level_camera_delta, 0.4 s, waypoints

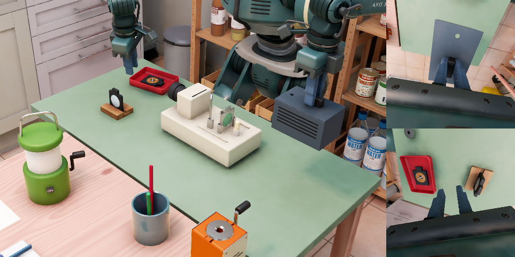R -156 729 1372, 7 98 20, -29 21 -93, 24. L 271 592 993, -1 100 -1, 69 1 72, 14. Base. Camera 854, 1 56 83, 100 -3 0

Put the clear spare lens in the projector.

R455497452478550512500 L500499500500500500495 B500500500
